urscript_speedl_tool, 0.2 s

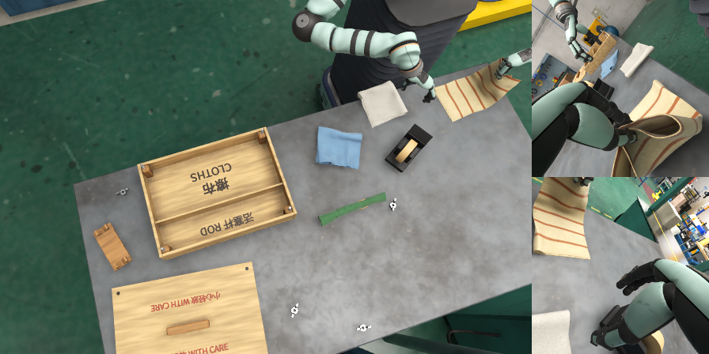R 470 1088 628, 0 100 0, 89 0 -46, 60, tips 13 3 105, 18 76 105, 4 76 105. L 770 1127 721, -14 98 -11, 93 17 34, 0, tips 13 -31 105, 19 -41 105, 2 -41 105. Base. Camera 2091, 1 95 31, 100 -1 0

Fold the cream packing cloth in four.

speedl(in_tool([0.000, 0.000, 0.000, 0.00, 0.00, 0.00]), a=5) # right
rq_move(66) # right
set_thumb([0.000, 0.000, 0.000]) # right
set_index([0.000, 0.000, 0.000]) # right
set_middle([0.000, 0.000, 0.000]) # right
speedl(in_tool([0.003, -0.114, 0.001, -0.58, -0.03, 0.03]), a=5) # left
rq_move(255) # left
set_thumb([0.000, 0.000, 0.000]) # left
set_index([0.000, 0.000, 0.000]) # left
set_middle([0.000, 0.000, 0.000]) # left
set_base([0.000, 0.000, 0.00])
